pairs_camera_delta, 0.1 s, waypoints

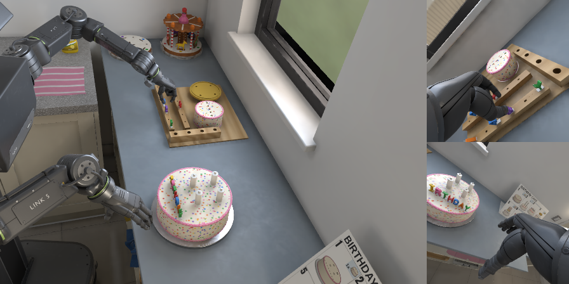R -209 187 920, -12 73 67, 99 8 10, 81, tips 13 -10 103, 18 89 104, 3 90 105, -11 90 102, -24 88 86. L -188 -171 1535, -12 74 66, -95 10 -29, 11, tips 13 -23 104, 13 -56 105, 5 -36 62, -8 -34 55, -18 -33 50. Base. Camera 1909, 12 -74 -67

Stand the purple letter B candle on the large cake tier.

R: position x=+0 y=+0 z=+0 rotation rx=-0.1 ry=-0.1 rz=+0.1 | L: position x=-3 y=-6 z=+18 rotation rx=+0.3 ry=+0.0 rz=-0.1 grip=+1 thumb thumb_x=+0 thumb_y=+0 thumb_z=+0 index index_x=-1 index_y=+0 index_z=+1 middle middle_x=+0 middle_y=+0 middle_z=+0 ring ring_x=+0 ring_y=+0 ring_z=+0 little little_x=+0 little_y=-1 little_z=+0 | base forward=+0 left=+0 turn_left=+0.0
